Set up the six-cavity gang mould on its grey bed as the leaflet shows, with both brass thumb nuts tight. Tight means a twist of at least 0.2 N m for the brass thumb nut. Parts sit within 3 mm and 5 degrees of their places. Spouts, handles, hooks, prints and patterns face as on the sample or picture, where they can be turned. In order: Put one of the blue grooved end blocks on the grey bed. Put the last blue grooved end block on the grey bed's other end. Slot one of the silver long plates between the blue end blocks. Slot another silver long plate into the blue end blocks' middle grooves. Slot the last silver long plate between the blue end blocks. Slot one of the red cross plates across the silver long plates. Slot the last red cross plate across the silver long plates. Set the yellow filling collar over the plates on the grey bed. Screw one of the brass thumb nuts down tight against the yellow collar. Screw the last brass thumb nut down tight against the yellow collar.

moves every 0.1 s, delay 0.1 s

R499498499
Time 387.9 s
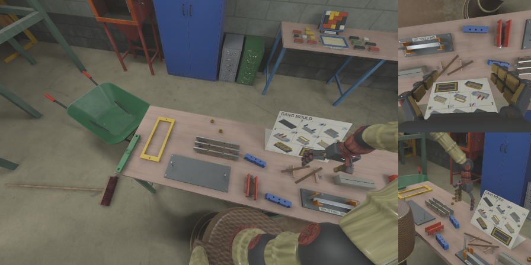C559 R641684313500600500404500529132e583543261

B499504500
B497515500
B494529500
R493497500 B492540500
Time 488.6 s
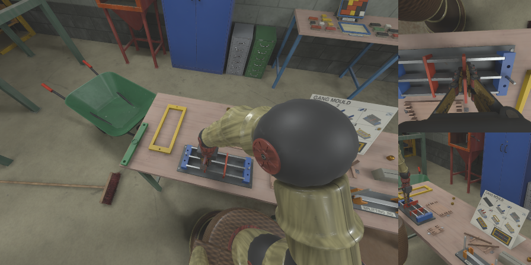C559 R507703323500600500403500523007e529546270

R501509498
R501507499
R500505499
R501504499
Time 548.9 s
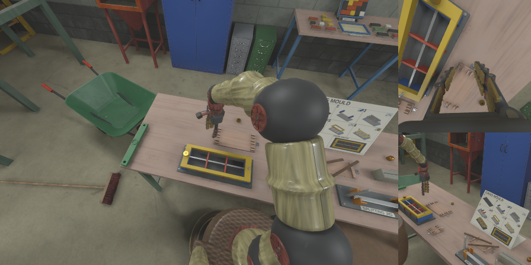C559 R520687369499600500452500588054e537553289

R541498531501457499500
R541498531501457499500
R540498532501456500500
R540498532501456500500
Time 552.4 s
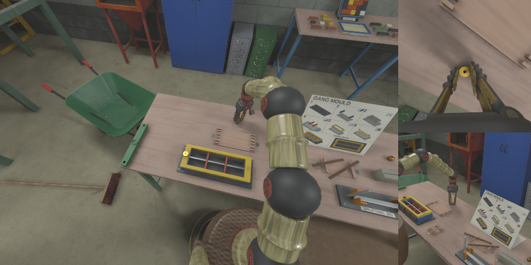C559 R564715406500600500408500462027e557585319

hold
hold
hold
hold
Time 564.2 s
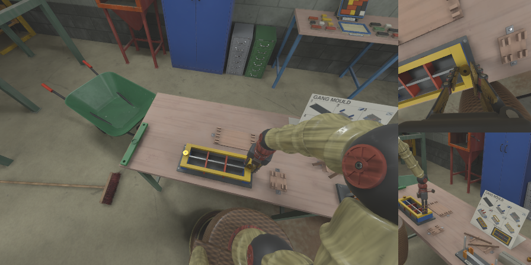C559 R563695317500600500590500457028e552540257

R500498499500517500500
R500498499500539500500
R501498499500552500500
R501498499500557501500
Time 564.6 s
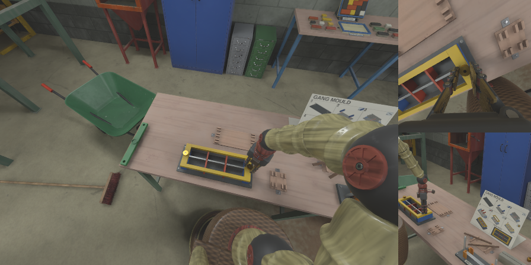C559 R563695317500600500562500422027e552540257

R501498498500558501500
R501498498500559500500
R501498498500559500500
R501498498500558501500
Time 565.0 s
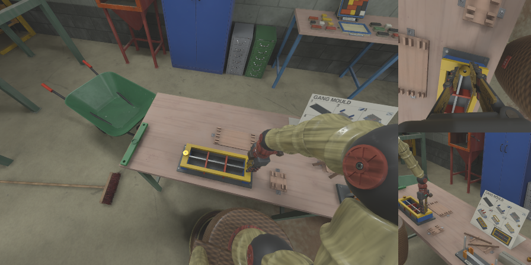C559 R563695317500600500484500401027e553540257

R501498497500558501500
R501498497500559501500
R501498497499559500500
R501498497499558500500
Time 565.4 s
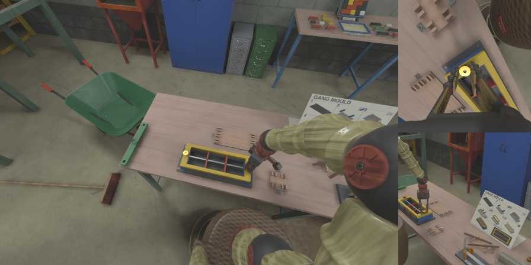C559 R563695317500600501416500446027e553540256

R500498497500558501500
R500498497500559501500
R500498497499559501500
R500498497499559501500
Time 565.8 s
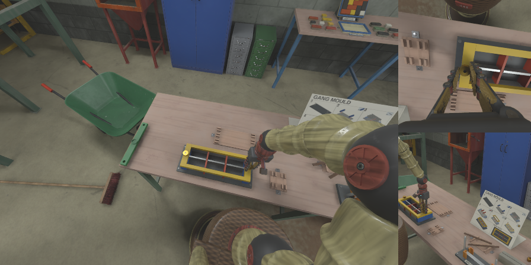C559 R563695316500600501403500526027e552540257

R500498497500558501500
R499498497500558501500
R499498497500559501500
R499498497500559502500
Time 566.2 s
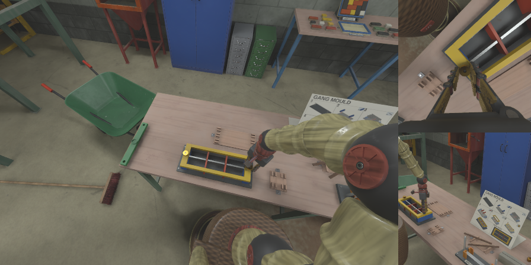C559 R563695316501600500454500589027e552540257

R499498497500558502500
R499498498500558501500
R499498498500559501500
R499499498500559501500
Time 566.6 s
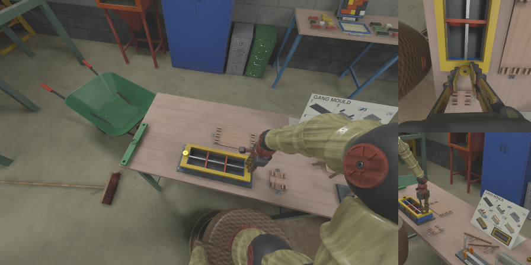C559 R563695316500600500535500594027e552540257

R499499498500559501500
R499499498500558501500
R499499499500556501510
R499498499500547501500
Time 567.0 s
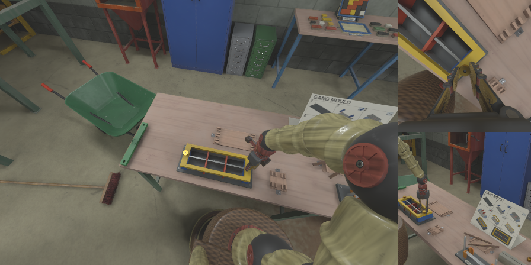C559 R563695316500600500593500538027e552540257

R500498499500535501500
R500498499500519501500
hold
R500499499500501500500
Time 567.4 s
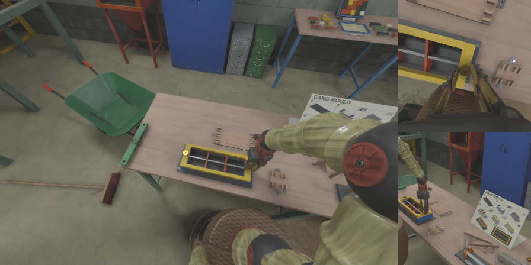C559 R563695316500600500600500506037e553540257

R501499499
hold
hold
hold
R500498498500488500500
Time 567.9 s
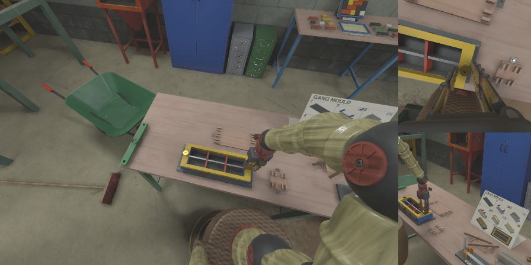C559 R563695317500600500600500506037e553540258

R500498498500475500500
R501499498500460500500
R501499499501449500500
R501499499501443500500
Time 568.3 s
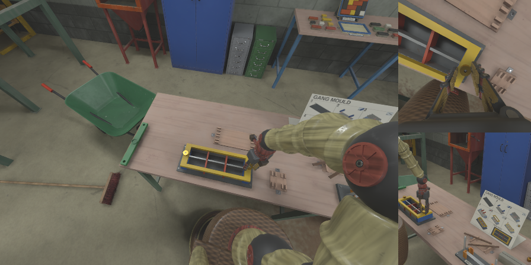C559 R563695316500600500589500546037e553540257

R501498498500441500500
R501498498500441500500
R501499499500441500500
R501499499500442500500
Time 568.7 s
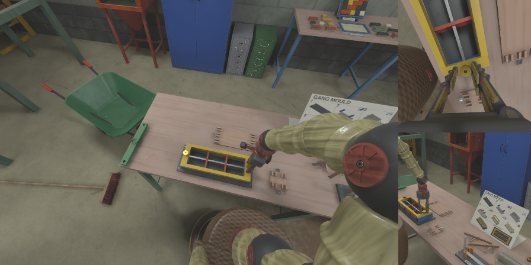C559 R563695316500600500526500597037e553540257

R501499499500442500500
R501498499501442500500
R502498499501441500500
R501498499500441500500
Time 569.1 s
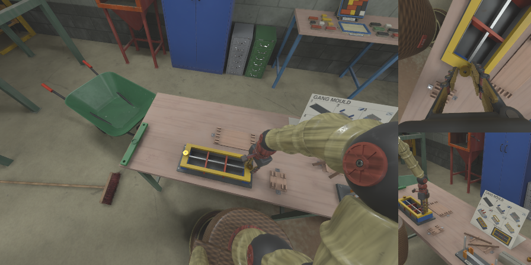C559 R563695316499600501446499584037e553540257

R501499499500442499500
R501499499500442499500
R501499499500441500500
R500498499500441500500
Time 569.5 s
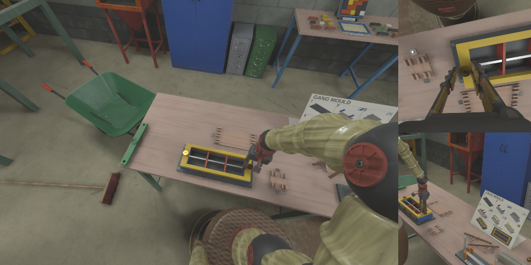C559 R563695316500600500401500516037e553540258

R500498499501442500500
R500498499501442500500
R501499499500442500500
R501499499500441500500
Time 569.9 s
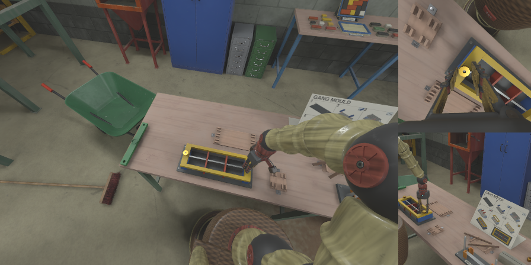C559 R563695317500600500422500438037e553540257

R501499499500441500500
R500498499501442500500
R500498499501442500500
R500499499501441500500
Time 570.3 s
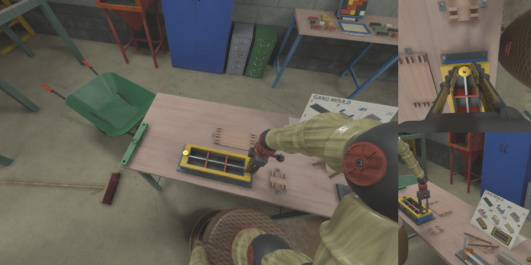C559 R563695317499600500494500400037e553540257

R500499499500441499480
R500499498500442499500
R500498498500444500500
R500498498501453500500
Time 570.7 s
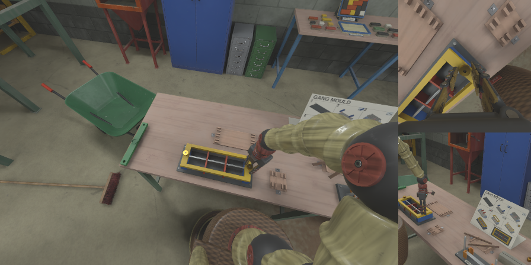C559 R563695316500600500570500429037e552540257

R501498499501467500500
R501499499500493500500
R501499499500518501500
R501499499500539501500
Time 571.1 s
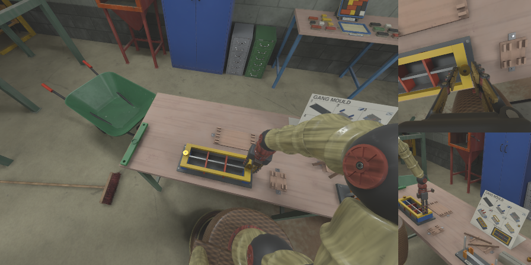C559 R563695317500600500589500453037e553540257

R501499499500551500500
R501499499500557500500
R501499499500558500500
R501499498499559501500
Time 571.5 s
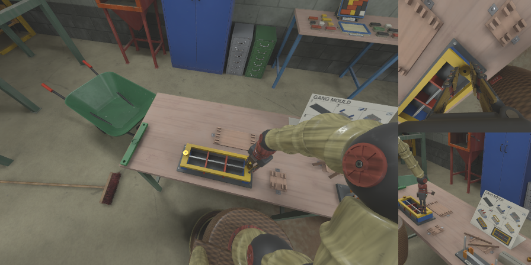C559 R563695317500600501536501407028e553540257

R501499498499559501500
R501499498500558500500
R501499497500558500500
R501499497499559500500
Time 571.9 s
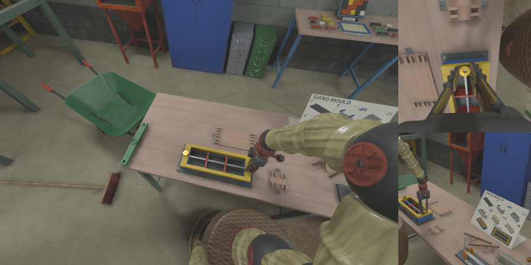C559 R563695317500600501455501411027e553540257

R501499497499559501500
R501499497500558501500
R500499497500558501500
R500499497499559501500
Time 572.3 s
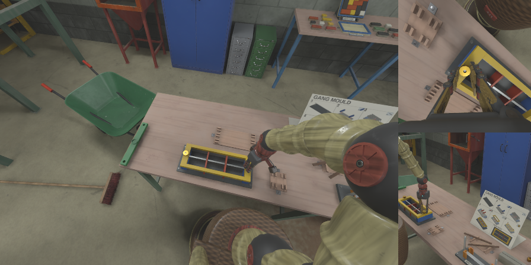C559 R563695317500600501403500474027e553540257

R500499497499559501500e500502502
R500499497499558501500
R500499497499558501500
R499499497500559501500
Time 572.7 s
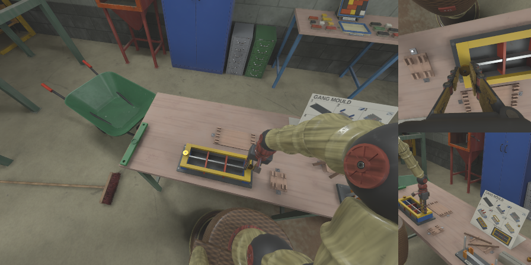C559 R563695316500600501416500554027e552540257

R499499497500559501500
R499499497500558501500
R499499497500558501500
R499499497500559501500
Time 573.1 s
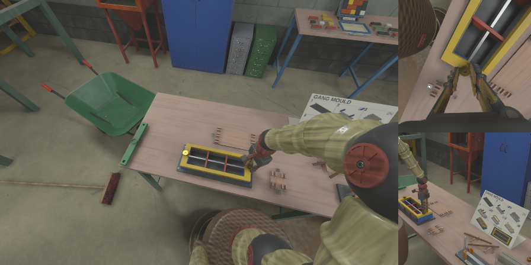C559 R563695316501600500484500599027e552540257

R499499498500559501500
R499499498501558501500
R499499498501558501500
R499499498500559501500
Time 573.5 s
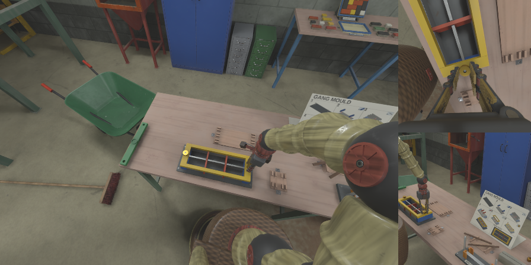C559 R563695316500600500562500578027e552540257

R499499498500557501510
R499499499500547501500
R500499499500534501500
R500499498500519501500
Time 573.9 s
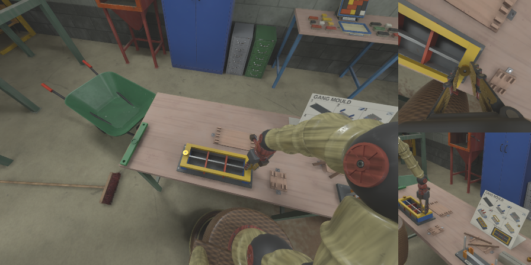C559 R563695316500600500599500516027e552540257

hold
R500498499
hold
hold
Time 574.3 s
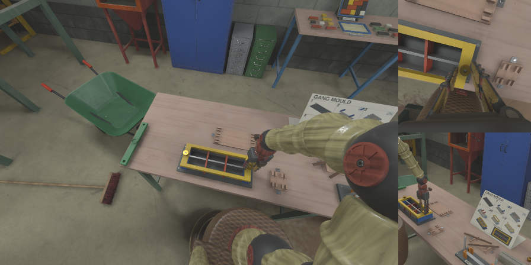C559 R562695316499600500600501505037e553540257

hold
R501499499500488500500
R501499498500475500500
R501498498500460500500
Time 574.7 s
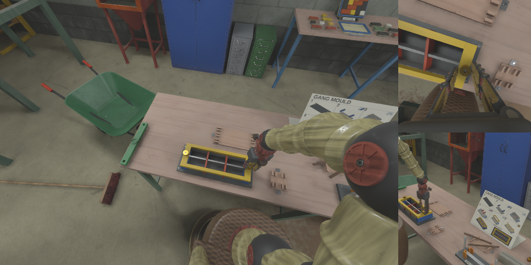C559 R563695316499600500598501522037e553540258

R501498498501449500500
R501498499501443500500
R501499499500441500500
R501499499500441499500
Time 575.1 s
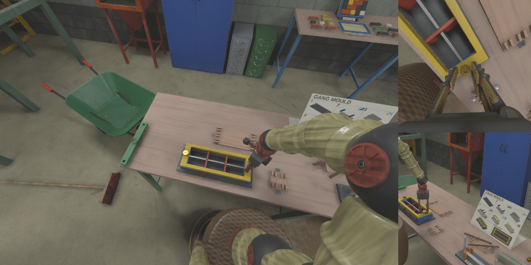C559 R563695316499600500554500584037e553540257

R501499499501442500500
R501498498501442500500
R501498498500441500500
R501498499500441500500
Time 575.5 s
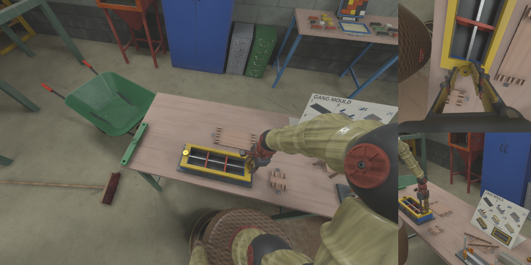C559 R563695316500600500474500597037e553540257

R501499500500442500500
R501499500501442500500
R501499499501441500500
R501498498500441499500
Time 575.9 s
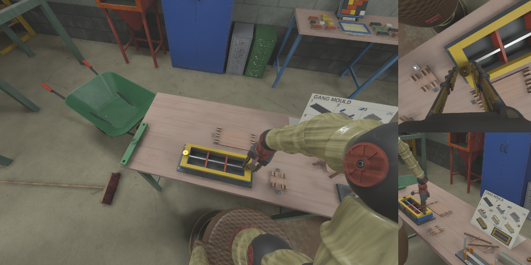C559 R563695316499600500411499545037e553540257

R501498499500442499500
R500498500500442500500
R500499500500442500500
R500499499501442500500
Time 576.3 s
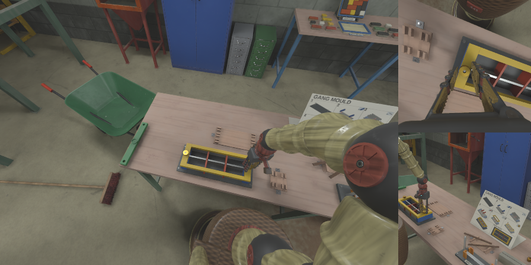C559 R563695317500600500406500465037e553540257

R500499499501441500500
R501498498500441500500
R501498499500441500500
R500499499501442500500
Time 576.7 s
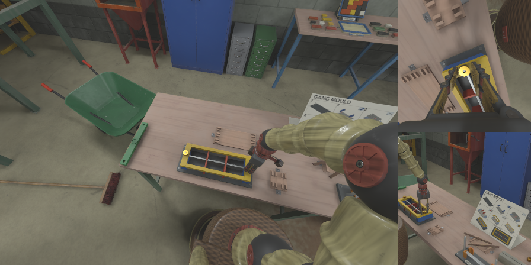C559 R563695317499600500464500407037e553540257

R500499499501442500500
R500499498501442499500
R500498499500441499480
R500498498500441500500
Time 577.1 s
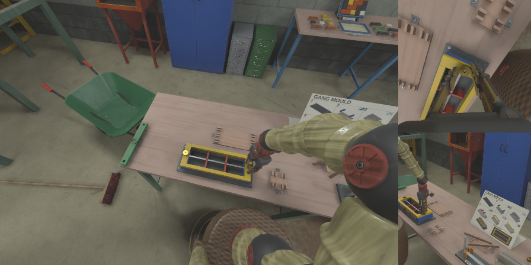C559 R563695317500600500545500411037e552540257

R500498499500444500500
R501499498500454500500
R501499498500468500500
R501499499500493500500
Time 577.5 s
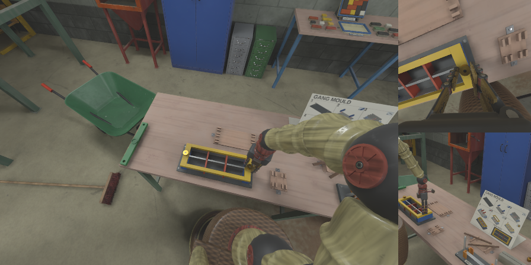C559 R563695316500600500590500457028e552540257

R500499499501517500500
R500499499501538500500
R501499499500551501500
R501499499500558501500
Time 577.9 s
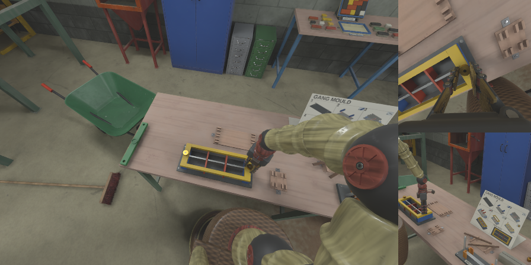C559 R563695317500600500563500422027e552540257

R501499499500559501500
R501499499500558500500
R502499498500558500500
R502499498500559501500
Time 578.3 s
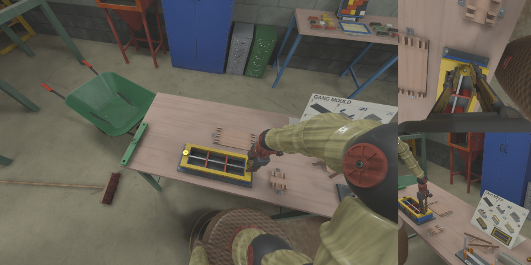C559 R563695317500600500484500401027e553540257

R502499497500559501500
R501499497500558500500
R501499497499558500500
R501499496499559501500
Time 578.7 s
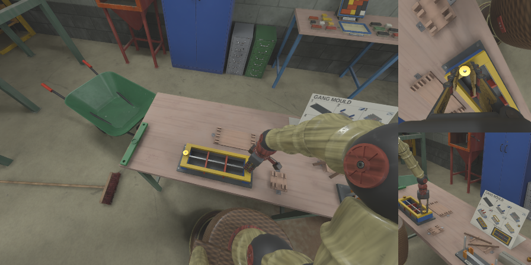C559 R563695317500600501416500445027e553540257

R501499496499559501500
R500499496499558501500
R500499496499558501500
R500499496499558501500
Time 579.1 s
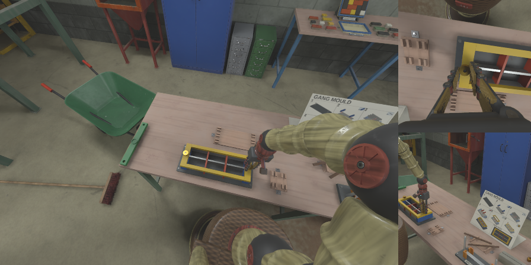C559 R563695317500600501403500526027e552540257

R499499496499559502500
R499499496500559502500
R499499496500558501500
R498499497500558501500
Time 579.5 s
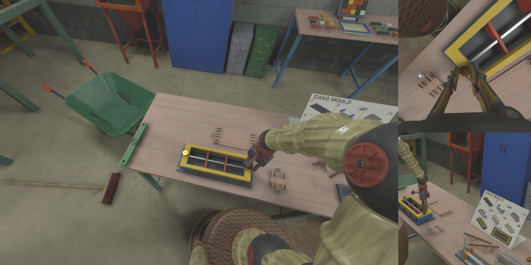C559 R563695316501600500454500589027e552540257

R498499497500559501500
R498499497500559501500
R498499498500558501500
R498499498500558501500
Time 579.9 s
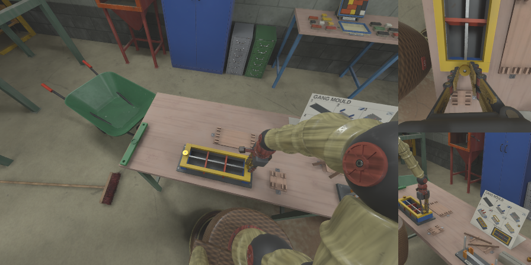C559 R563695316501600500536500593027e552540257

R498499498501558501500
R498499499501559501500
R498499499501557501510
R499499499500547501500
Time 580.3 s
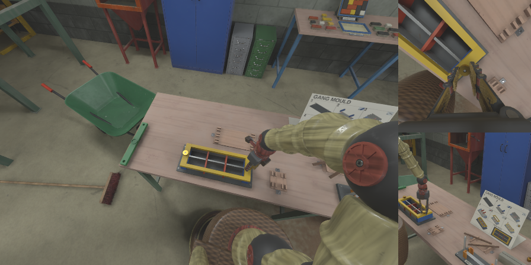C559 R563695316500600500593500537027e552540258

R499499499500534501500
R499499499500519501500
hold
R501498499
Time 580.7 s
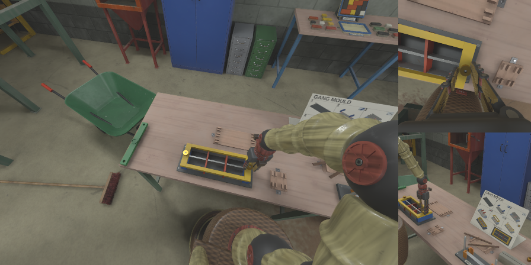C559 R562695316500600500600500505037e553540258

hold
hold
hold
R501499499501489500500
R501499499501476500500
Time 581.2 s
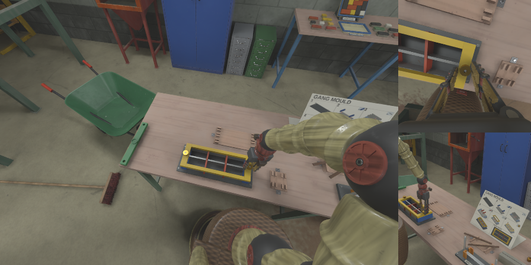C559 R562695316499600500600501507037e553540258

R501498498500462500500
R501498498500452499500
R501499498500446499500
R500499498500444500500
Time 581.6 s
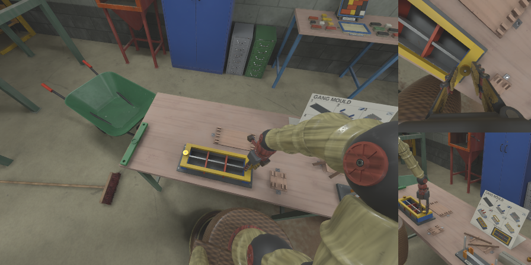C559 R563695316500600500580500560037e552540257

R500499499500445500500
R501498499500445500500
R501498499500445500500
R501498499500445500500
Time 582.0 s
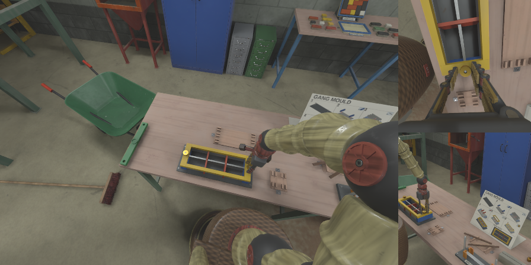C559 R563695316500600500513500599037e553540257

R501499499500445500500
R501499499500445500500
R501499499500445500500
R501498499501445500500
